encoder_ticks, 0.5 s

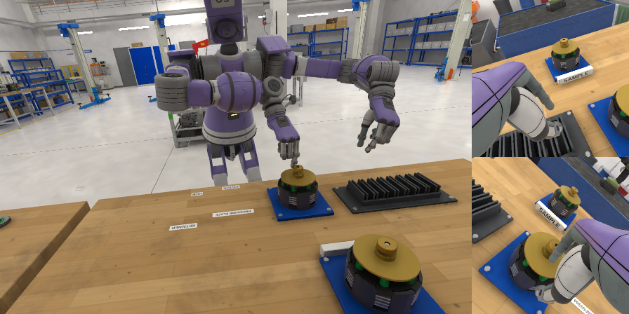R joints 107 13 -98 111 47 -89 100, 451 69 123, 0 0 -100, 100 2 0, 27, tips 15 18 124, 14 76 125, 7 44 74, -10 40 66. L joints 83 68 -60 99 88 -53 23, 538 260 168, -7 -37 -93, -98 17 0, 11, tips 15 -28 124, 15 -66 126, 6 -43 74, -10 -40 66. Torso joints 470. Base. Camera 1045 -217 440, -89 18 -41, 24 97 -9
3271,2194,937,3309,2579,1032,3182,27,15,18,124,14,76,125,7,44,74,-10,40,66,2994,2819,1361,3169,3047,1443,2309,11,15,-28,124,15,-66,126,6,-43,74,-10,-40,66,470,0,0,2048

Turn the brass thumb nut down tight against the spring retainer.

3269,2201,947,3232,2585,1111,3074,28,15,18,124,15,78,126,7,44,73,-10,40,65,2996,2817,1361,3169,3043,1441,2312,11,15,-28,124,15,-66,126,6,-43,74,-10,-40,65,470,0,0,2048
